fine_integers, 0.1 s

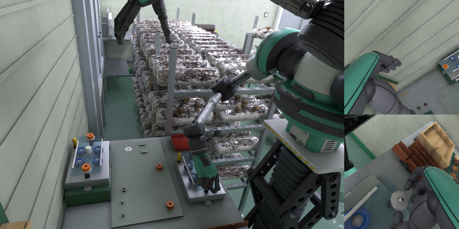R 295 -57 61, 1 1 -100, -25 97 1, 27, tips 16 18 106, 16 76 108, 6 44 69, -10 40 61, -22 40 55. L 533 -50 606, 0 0 -100, -100 0 0, 96, tips 15 12 123, 21 -106 124, 4 -106 125, -13 -107 122, -28 -104 102. Base. Camera 603 526 720, -22 -85 -48, -97 22 6
29485,-5675,6081,-4027,31096,101,2720,1583,1795,10640,1623,7599,10786,598,4432,6948,-1003,4010,6128,-2192,3981,5513,53284,-5020,60588,-22212,22205,32,9600,1504,1199,12308,2111,-10565,12424,395,-10619,12530,-1256,-10690,12154,-2812,-10440,10220,0,0,0

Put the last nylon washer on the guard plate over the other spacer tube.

29492,-5663,6092,-4028,31094,104,2823,1555,1778,10637,1616,7677,10779,598,4395,7349,-1003,4010,6328,-2192,3981,5713,53295,-5019,60582,-22213,22207,33,9600,1503,1197,12309,2112,-10565,12424,395,-10619,12530,-1256,-10691,12154,-2812,-10440,10220,-7,-6,-2
